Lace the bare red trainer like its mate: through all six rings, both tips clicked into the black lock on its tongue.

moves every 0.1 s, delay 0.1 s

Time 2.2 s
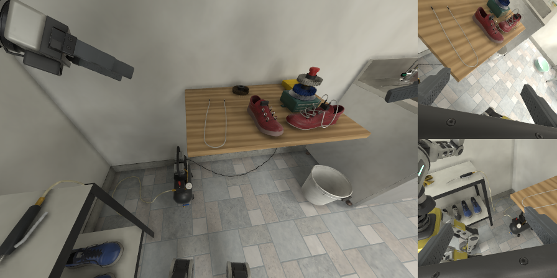C545 R570527288412545517515494599110e627552227 L457526325572560535562468429110e386550276

hold
B501500497
B502500491
B503500482
B505500472
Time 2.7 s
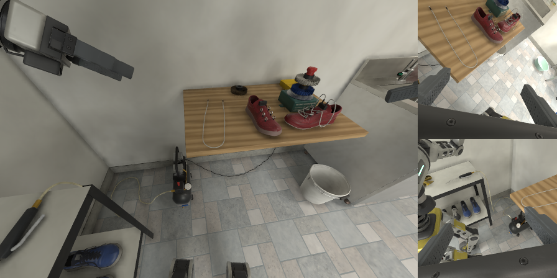C545 R570527288412545517515494599110e627552228 L457526325572560535562468429110e385550275

L501500500 B508500462
R501500500 B510500454
B511499447
B512499440
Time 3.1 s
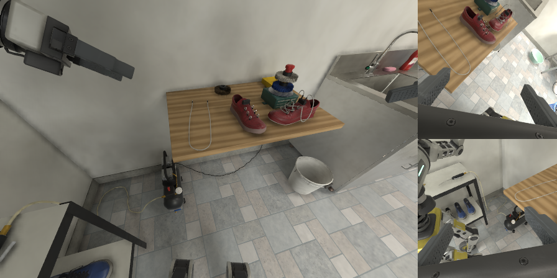C545 R570527288412545517515494599110e627552229 L458526326572560535562467429110e385550273

L501500500 B513499433
B514499428
B514499425
B515499422
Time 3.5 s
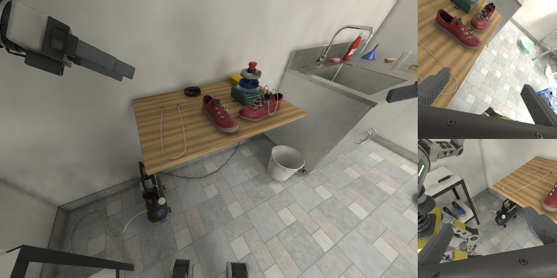C545 R570527288412545517515494599110e627552230 L458527326572560535562467429110e384550272

R500500499 B516499419
B516499418
B516499419
B516499420
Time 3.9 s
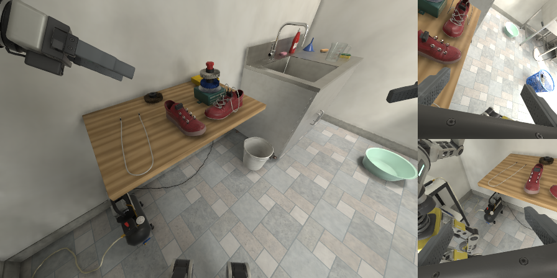C545 R570527288412545517516494599110e627552230 L458527326572560535562467429110e384550272

B515499423
B515499426
B514499431
B513499437
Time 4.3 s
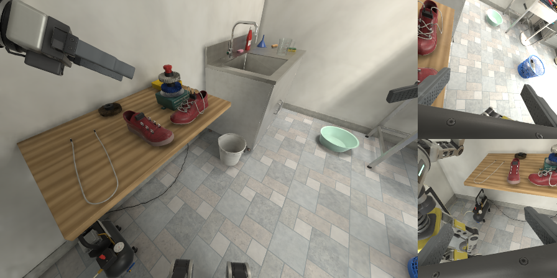C545 R570527288412545517516494599110e627552230 L458526326572560535562468429110e384550272

B511499443
B509499450
B508500458
B507500468
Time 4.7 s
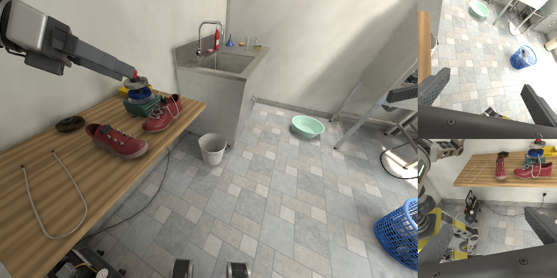C545 R570527288412545517515494599110e627552229 L458526326572560535562468429110e385550274

R499500501 L499500500 B505500477
B503500486
L499499499
R499500500 B507500499
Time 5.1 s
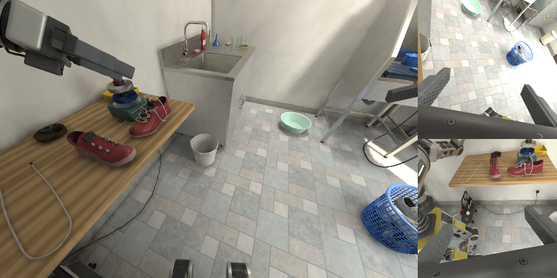C545 R570527288412545517515494599110e627552228 L458526326572560535562468429110e386550276

L499500500 B519500500
B533500500
B544500500
B553500500
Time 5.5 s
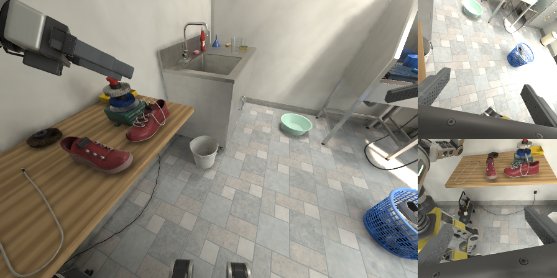C545 R570527288412545517516494599110e627552225 L457526325572560535562468429110e386550274

B559500499
B563500499
B564500500
B562500500
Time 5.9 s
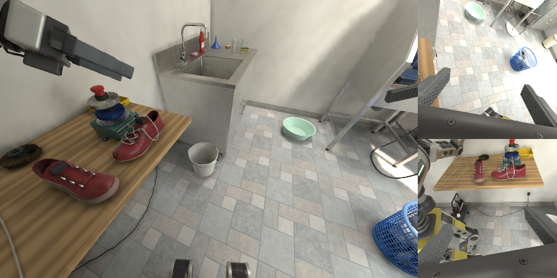C545 R570527288412545517515494599110e627552224 L457526325572560535562468429110e386550272

B558500500
B551500500
B542500500
B530500500
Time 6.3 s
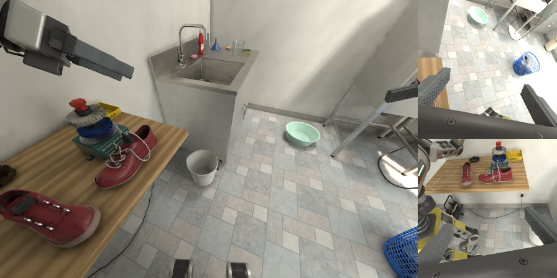C546 R570527288412545516515494599110e627552225 L457526325572560535562467429110e386550273

B518500500
hold
B501500505
B500500512
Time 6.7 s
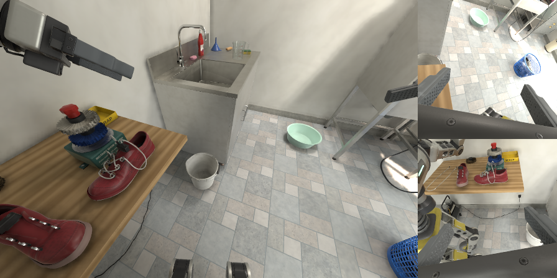C545 R570527288412545516515494599110e627552227 L457526325572560535562467429110e386550276

B502500520
B504500528
L499500500 B506500536
B506500542
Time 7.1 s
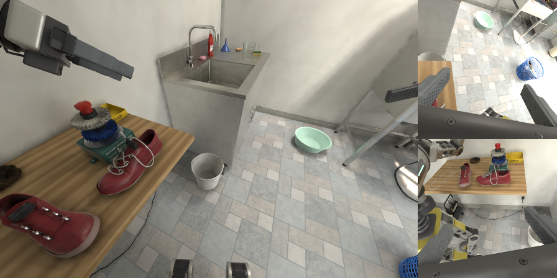C545 R570527288412545517515494599110e627552225 L457526325572560535562468429110e386550277

R499500501 B507500548
B507500555
B508500561
B509501566
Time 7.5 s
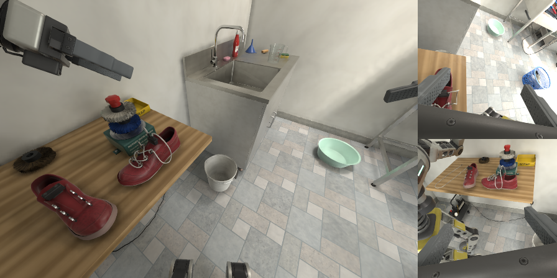C545 R570527288412545516515494599110e627552224 L457526325572560535562468429110e387550278

L499500499 B509501570
B510501575
B510501578
B510501580
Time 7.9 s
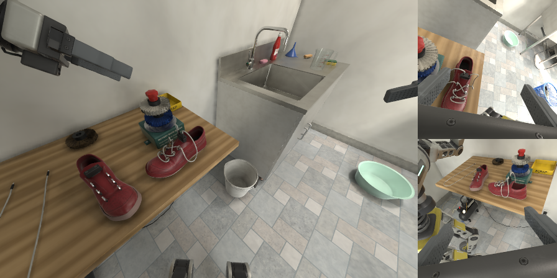C545 R570527288412545516515494599110e627552223 L457526325572560535562468429110e387550278

B510501582
B511500584
B511500584
R500500501 B511501583
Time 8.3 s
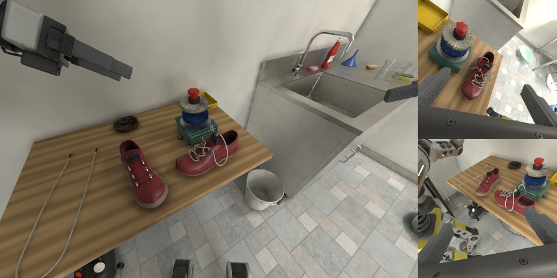C545 R570527288412545516515494599110e627552223 L457526325572560535562468429110e387550278

B511501582
B511501581
B510501579
B510501575
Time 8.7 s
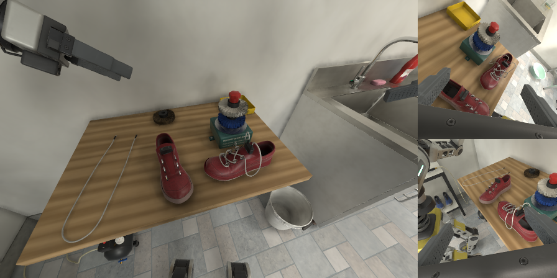C545 R570527289412545516515494599110e627552223 L457526325572560535562468429110e387550278

B509500571
B509500567
R501500499 L501500500 B508501562
B507501556
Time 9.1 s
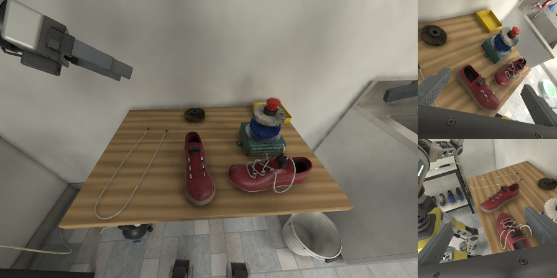C545 R570527289412545516515494599110e627552224 L457526325572560535562468429110e387550278

B506500550
B506500544
L501500500 B505500537
R500500500 B504500529
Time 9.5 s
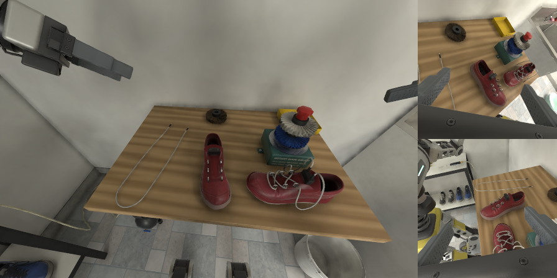C545 R570527288412545516515494599110e627552225 L457526325572560535562468429110e386550277

B503500521
L501500500 B502500514
R501500500 L501500501 B501500507
hold
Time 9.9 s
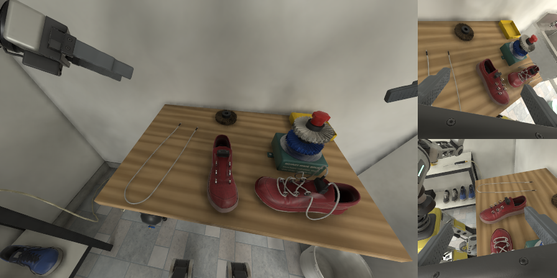C545 R570527288412545516515494599110e627552227 L457526325572560535562468429110e386550276

hold
hold
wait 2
R499501501
R498502503
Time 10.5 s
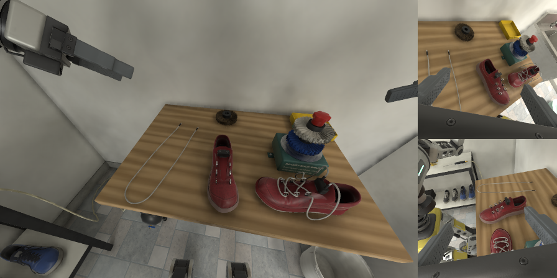C545 R570527288412545517515494599110e627552227 L457526326572560535562468429110e386550276

R496503506501500499500e500501505
R494504509e500501508
R492505511501500499500e500501509
R490507512501500498500e499502512
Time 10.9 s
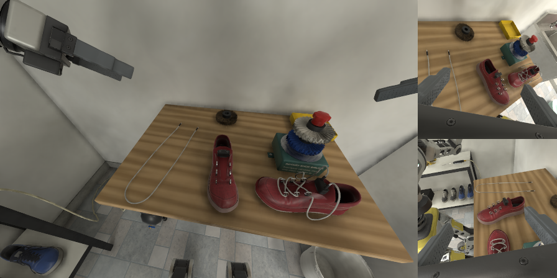C545 R568529291413546517515493599110e627552229 L457526326572560535562468429110e386550276

R489508514502500497500e499502514
R487508516503500497500e499500515
R486508517503500496500e500499515
R484509517503500496500e499499517
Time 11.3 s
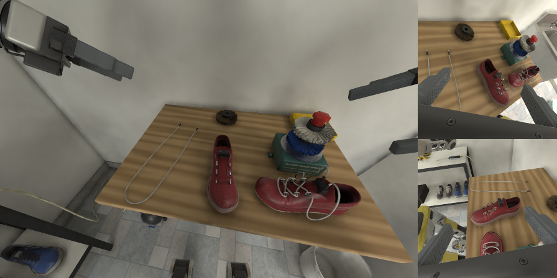C545 R563532298415549518514489598110e627552235 L457527326572560535562468429110e386550276

R483510517504499495500e499497518
R483510517504499495500e499495517
R484509516505499494500e499494516
R484509515505499494500e499494515
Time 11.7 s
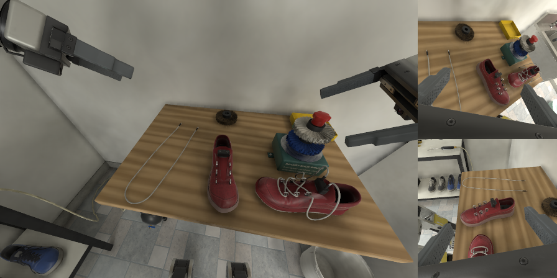C545 R555536305418554520512483598110e626551242 L457526326572560535562468429110e386550276

R484509514505500494500e500492513
R486509513505500493500e500491513
R488509512505499493500e499491513
R489508511505499494500e499491511
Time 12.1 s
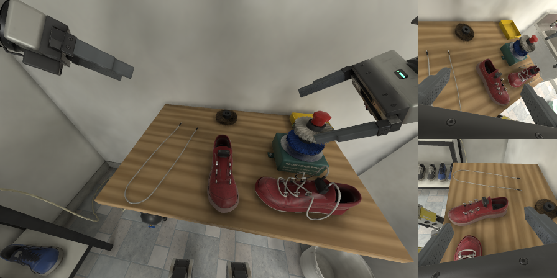C545 R549540311424561523509474596110e626547249 L457526326572560535562468429110e386550276

R491507509505500495500e499491508
R493506507504500495500e500492506
R494505506503500496500e500493505
R496504505503500497500e500494503
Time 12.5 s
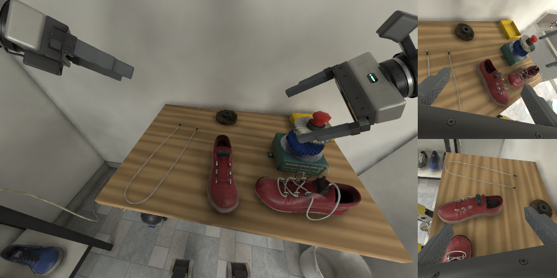C545 R545543315429565527505467594110e626544253 L457526326572560535562468429110e386550276

R497503504502500498500e499496504
R499501502501500499500e499498503
Re500499500
hold
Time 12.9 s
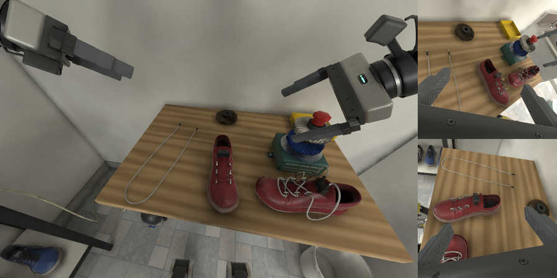C545 R544544316430566528504465594110e626542254 L457526326572560535562468429110e386550276

hold
hold
R500509500500499500460 L504506506498499503460
R500518499500499500460 L509515514495498506460
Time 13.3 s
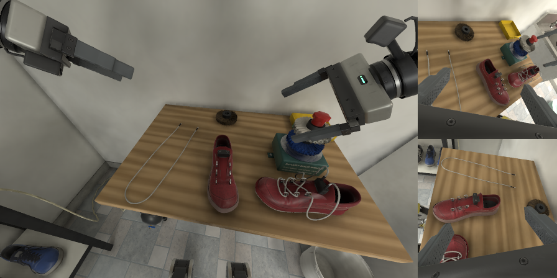C545 R544545316430566528504465593110e626542254 L457527326571561535562468429105e386550276

R500524500500500500460 L516527526491496510460
R499523500 L522536535488495514460
R500515500 L525541541487494516472
L527544543486493517500
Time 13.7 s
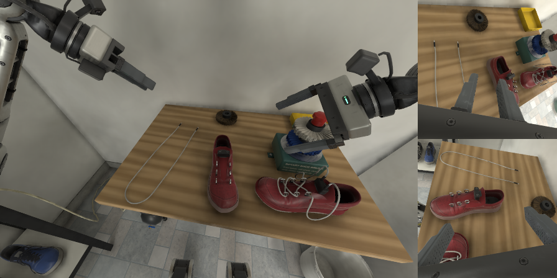C545 R544554316430566528504465594095e627543250 L465539338558576529572469437024e393548286

R500500500500500499460 L527545543486492518500
R500500500500500500460 L526544543487492519500
R500500500500500500474 L525542541489493518500
L524540538490493517500
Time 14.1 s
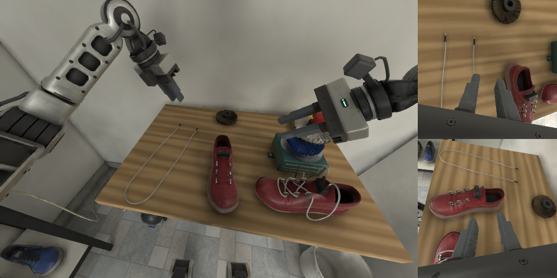C545 R544555316431566528504465593017e627544250 L476558356533593516585478452024e413544301

L520539532491493516500e553483518
L516539526492493515500e551486511
L512541519494494513500
L507550509495495510500
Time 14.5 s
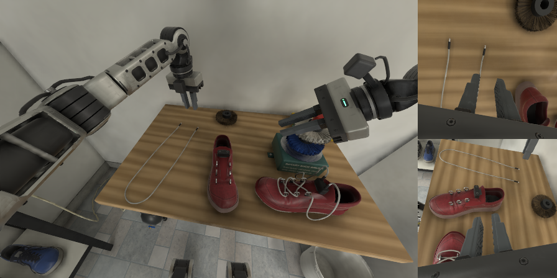C545 R544554316431567528504465593015e627544250 L484575369509599504592493462024e436538309

L502554501497496507500
L499544498498498504500
L499528498
L500513499
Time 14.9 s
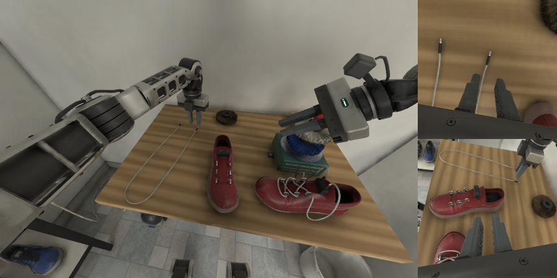C545 R544554316431566528504465593015e627544250 L485595370500600499594500466024e447543309

hold
L500500500
hold
L500501500
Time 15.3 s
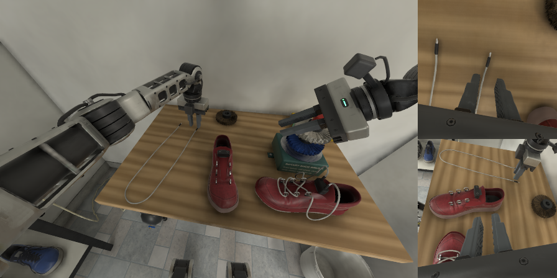C545 R544554316431566528504465593015e627544250 L485597370500600500594500466024e447544309

L500503501
L500508502500501500500
L499514504500502500500
L499518504
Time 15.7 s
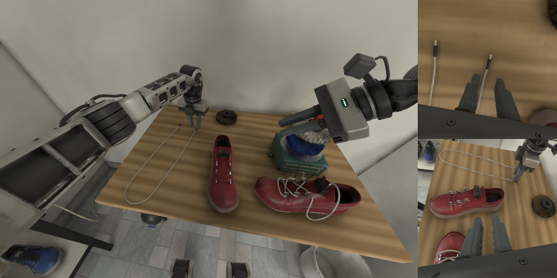C545 R544554316431566528504465593015e627544250 L485599370500600500594500466024e447545309

L500518503501501500500
L500515502
L500510501
L500505500
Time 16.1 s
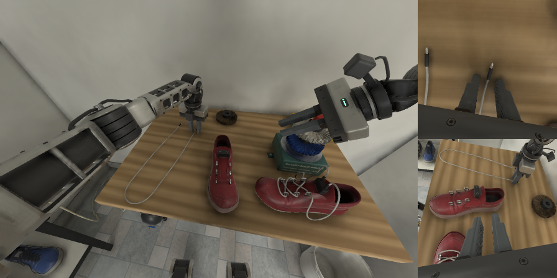C545 R544554316431566528504465593015e627544250 L485606371500600500593500464024e450547308

L500503500
hold
L500503500500500500476
hold
hold
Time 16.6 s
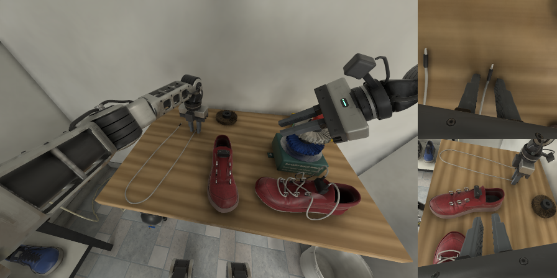C545 R544554316431566528504465593015e627544250 L485606372500600501593500464016e450547308

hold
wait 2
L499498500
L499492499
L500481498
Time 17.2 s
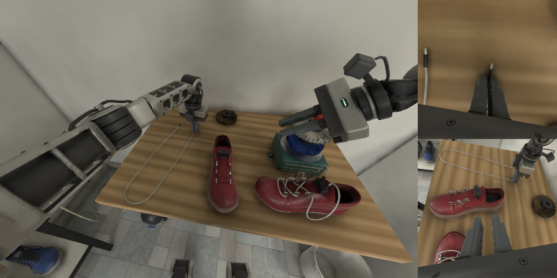C545 R544554316431566528504465593015e627544250 L485606371500600501593500464004e450547308

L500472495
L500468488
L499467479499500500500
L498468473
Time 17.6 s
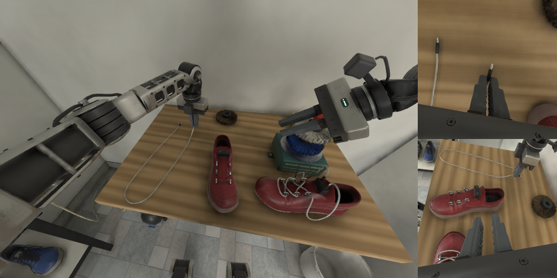C545 R544554316431566528504465593015e627544250 L485594368500600501593500464005e444545309

L498471472
L498478478
L499486486
L500494493
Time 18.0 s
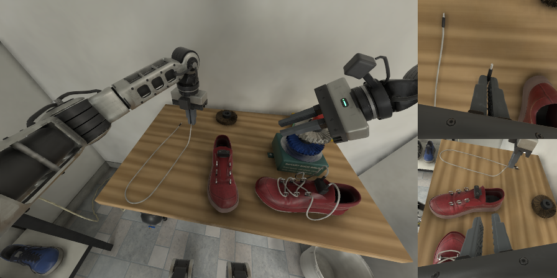C545 R544554316431566528504465593015e627544250 L484583357500600501593500464004e434544308

hold
L500500500
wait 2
B499500500
B490500500
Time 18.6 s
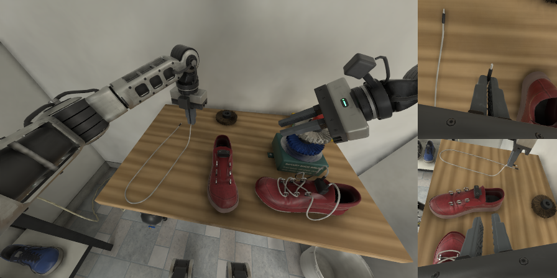C545 R544554316431566528504465593015e627544250 L484582356500600500593500464004e433543308

B476500500
B461500500
B450500500
B443500500
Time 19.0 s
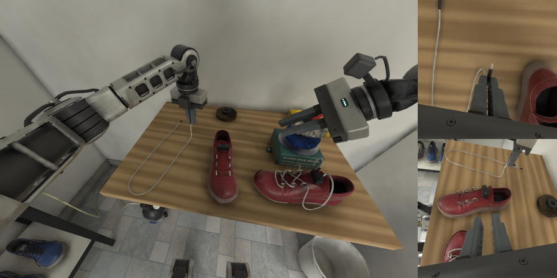C545 R544554316431566528504465594015e627544250 L484582356500600500593500464004e433543308

B443500500
B448500500
B459500500
B473500500
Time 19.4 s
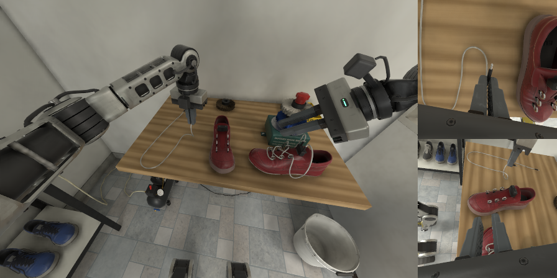C545 R544554316431566528504464593015e627544250 L484582357500600500593500464004e433543308

B488500500
hold
hold
hold
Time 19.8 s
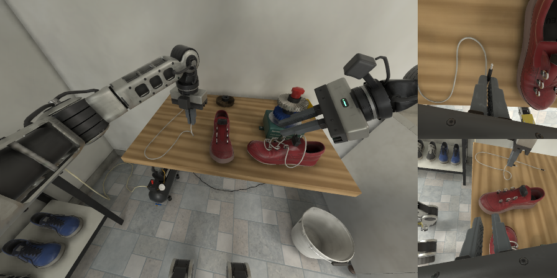C545 R544554316431566528504464593015e627544250 L484582356500600500593500464004e433543308

hold
hold
hold
L501499498501504499500
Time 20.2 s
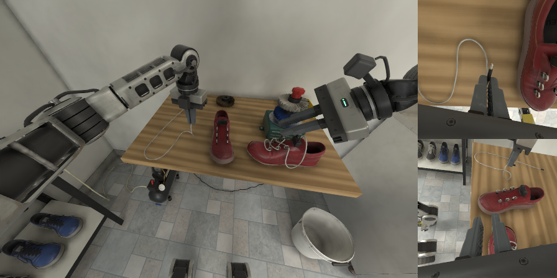C545 R544554316431566528504465593015e627544250 L484582356500600500593500464004e433543308

L503499496503509498500
L505498494506516496500
R499501501 L508497491508523494500
R495504503 L509496489509528493500
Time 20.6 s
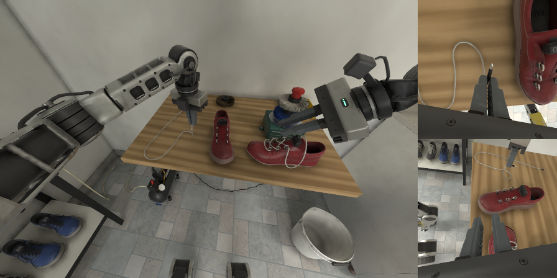C545 R544554316431566528504465593015e627544250 L485581354505600506586499448004e430544307

R491509507 L509496488510529493500
R484516513 L509497488511529494500
R478522518500500501500 L509499489511530494500
R474525520 L508503490513529495500
